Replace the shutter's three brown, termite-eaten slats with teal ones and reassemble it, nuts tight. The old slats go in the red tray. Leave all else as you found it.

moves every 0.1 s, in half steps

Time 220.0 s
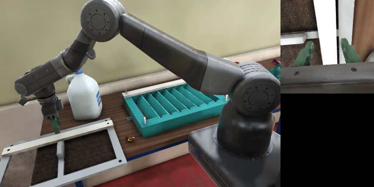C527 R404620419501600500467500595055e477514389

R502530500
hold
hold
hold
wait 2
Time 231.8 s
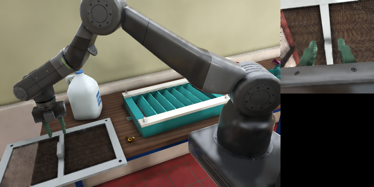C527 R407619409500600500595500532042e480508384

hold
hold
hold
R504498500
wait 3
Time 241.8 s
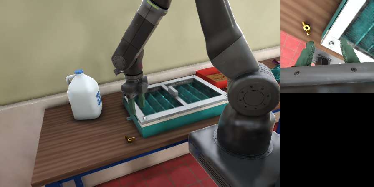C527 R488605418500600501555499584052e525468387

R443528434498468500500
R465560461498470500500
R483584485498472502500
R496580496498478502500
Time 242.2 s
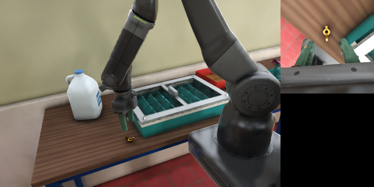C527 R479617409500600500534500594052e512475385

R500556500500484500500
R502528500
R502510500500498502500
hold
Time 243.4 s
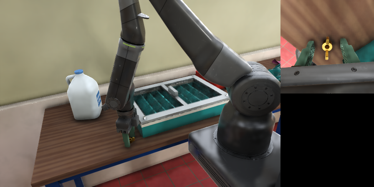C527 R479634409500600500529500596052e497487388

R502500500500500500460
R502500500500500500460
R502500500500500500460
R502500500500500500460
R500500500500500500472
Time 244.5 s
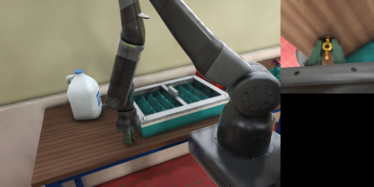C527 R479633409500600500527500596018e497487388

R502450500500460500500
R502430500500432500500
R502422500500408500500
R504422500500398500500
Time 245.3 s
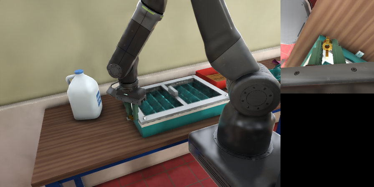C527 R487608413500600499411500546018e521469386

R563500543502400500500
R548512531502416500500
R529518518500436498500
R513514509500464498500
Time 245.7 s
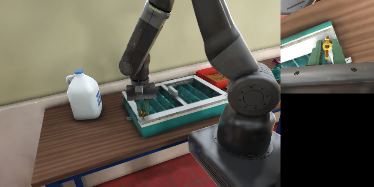C527 R495611419500600500400500491018e524469390

R504504502500488500500
hold
hold
R500504500
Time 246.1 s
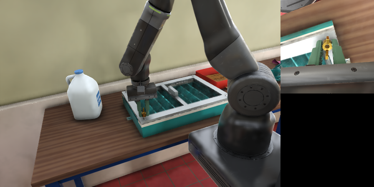C527 R495611419500600500401500489018e524469391

R500508500
R502510500
R502510500
R500510500
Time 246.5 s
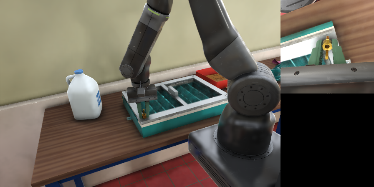C527 R496613419500600500401500489018e522470391

R500510500
R500506500
hold
hold
R500504500502546500500
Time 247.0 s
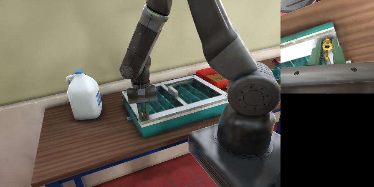C527 R496614419500600500400500494018e521471392

R500504500502592500500
R500504500500608500500
R500504500500610500500
R500504500500612500500
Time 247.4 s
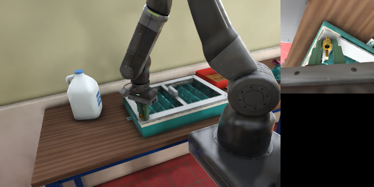C527 R496614419500600500426500568018e521471392

R500504500500612500500
R500504500502612500500
R500504500502612500500
R500504500500612500500
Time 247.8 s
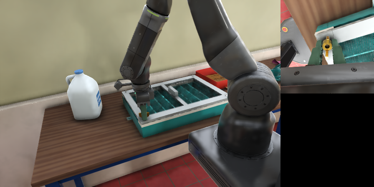C527 R496614419500600500501500600018e521471392

R500504500500604500534
R500504500500566500500
hold
hold
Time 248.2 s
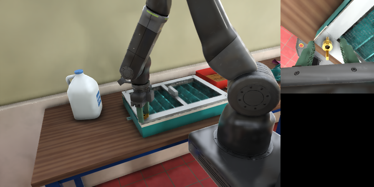C527 R495614419500600500540500592052e521471392

R502500500
hold
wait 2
R488498521502504500500
R479496541502508500500
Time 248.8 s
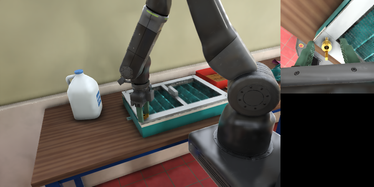C527 R495614421500600500541500591052e520471393

R487498545500508500500
R503500542500508500500
R520502535500508500500
R528502528500508500500
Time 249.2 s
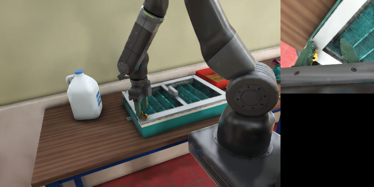C527 R494613430500600500546500589052e521472398

R539502511500508500500
R547500491500508500500
R548500475500508500500
R540500467502508500500
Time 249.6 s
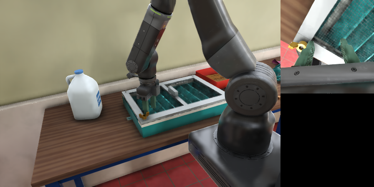C527 R503613430500600500552500585052e525470399

R519502459500508500500
R497502460500508500500
R482502465500508500500
R474502472500508500500
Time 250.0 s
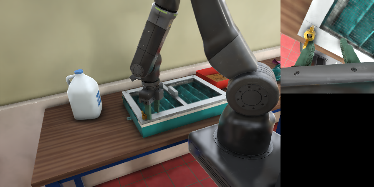C527 R504614421500600500557500582052e525469394

R465502491500508500500
R459500511500508500500
R460500527500508500500
R469502536498508500500
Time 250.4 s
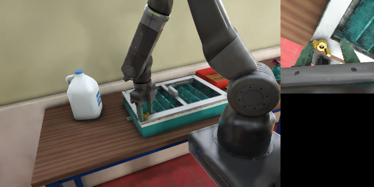C527 R496614423500600501562499578052e521471394

R491502537500510502500
R513500537500508502500
R528500530500508500500
R535502521500508500500
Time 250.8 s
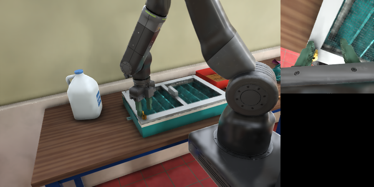C527 R497614430500600500567500574052e522472398

R542502499500508500500
R543502481500508500500
R539500465502508500500
R531500458500508500500
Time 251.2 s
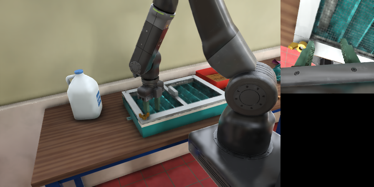C527 R506614427500600500572500570052e525470398

R509502457500508500500
R489502461500508500500
R474502470500508500500
R467502480500508500500
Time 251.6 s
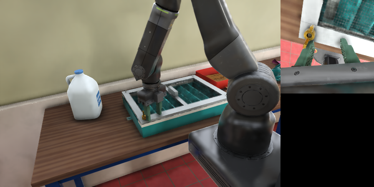C527 R505614419500600501576500565052e524469392

R462502501500508500500
R462500521498508500500
R469500536498508500500
R477502536500508500500
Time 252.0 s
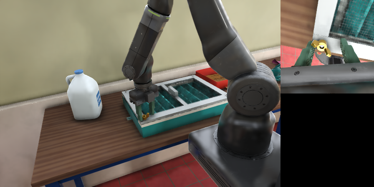C527 R497614422500600500580500560052e521471394

R490504503
R500504466
R502502466
hold
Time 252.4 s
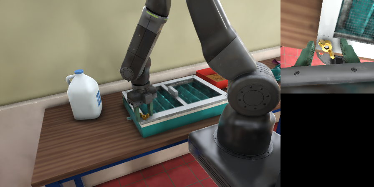C527 R496615420500600500581500559052e520471392

hold
R502500500500500500460
R502500500500500500460
R502500500500500500460
hold
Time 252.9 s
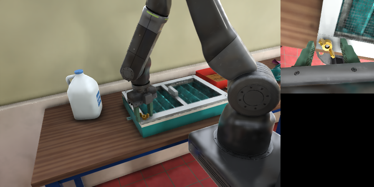C527 R496614419500600500581500558045e520471392

hold
R500502500500500500465
hold
hold
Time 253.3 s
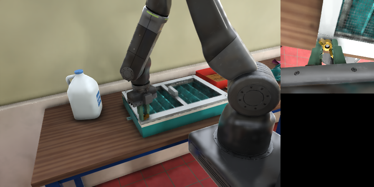C527 R496614419500600500581500558018e520471392

hold
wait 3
R500502500500538500500
R500502500500578500500
R500502500500592502500
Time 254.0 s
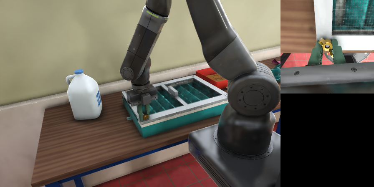C527 R496614419500600500594500533018e520471392

R500502500500592502500
R500502500500592500500
R500502500500592500500
R500502500500592500500
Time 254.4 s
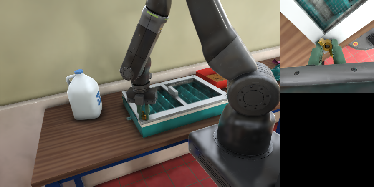C527 R496615419500600500594500465018e520471392

R500502500500592500500
R500500500502592500500
R500500500502586500500
R500500500500556500500
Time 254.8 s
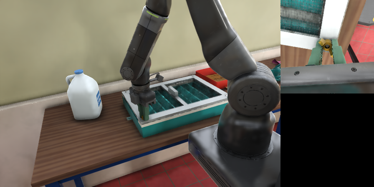C527 R496615419500600500553500415018e520471392

hold
R500500500500512500500
hold
hold
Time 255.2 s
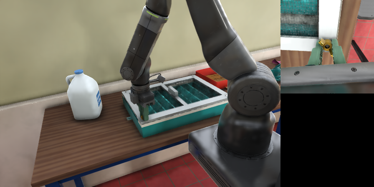C527 R496615419500600500546500411018e520471392

R500500500500508502534
hold
hold
hold
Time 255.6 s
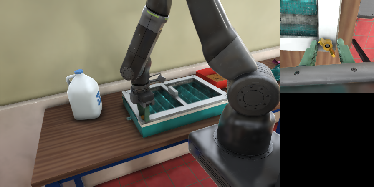C527 R495614419500600500544500410050e520471392

R502502500500504500500
hold
hold
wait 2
R500472500
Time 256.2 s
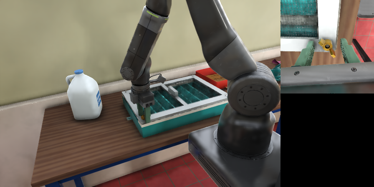C527 R496615420500600500543500410052e520471392

R500448502500498500500
R497454514500490500500
R492476533500480500500
R481490563500466500500
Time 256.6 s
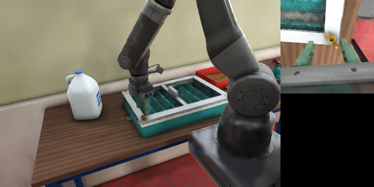C527 R495606423500600500550500413052e528467391

R473498590500456500500
R468502608500452500500
R468502616500448500500
R467500618502446500500
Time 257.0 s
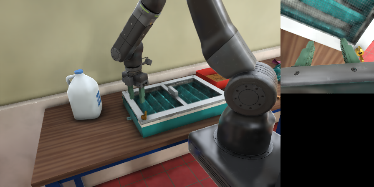C527 R488605445500600499577500437052e523473403

R468500616502446500500
R466502616502448500500
R466502616500448500500
R466500616500446500500
